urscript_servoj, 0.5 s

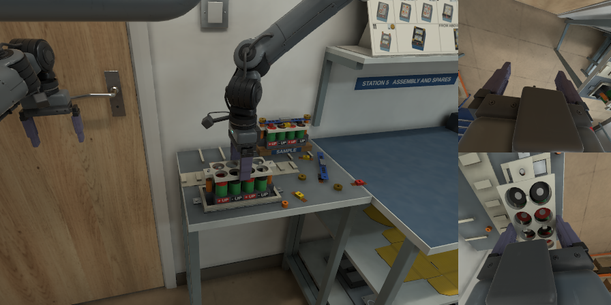R joints 69 61 -122 117 -46 -30 -130, 269 -305 103, 0 1 -100, -100 6 0, 81. L joints 1 -2 -13 106 -5 -107 18, 418 146 174, 0 0 -100, 0 -100 0, 94. Torso joints 582. Base. Camera -325 -77 507, 83 -27 -49, -30 -95 2
servoj([1.2130, 1.0726, -2.1358, 2.0485, -0.7987, -0.5193, -2.2669]) # right
rq_move(35) # right
servoj([0.0109, -0.0276, -0.2253, 1.8504, -0.0842, -1.8680, 0.3059]) # left
rq_move(0) # left
set_torso([0.582])
set_base([0.000, 0.000, 0.0000])

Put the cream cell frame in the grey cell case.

servoj([1.1730, 1.0430, -2.1408, 1.9962, -0.7492, -0.5195, -2.2948]) # right
rq_move(62) # right
servoj([0.0109, -0.0272, -0.2244, 1.8505, -0.0843, -1.8682, 0.3052]) # left
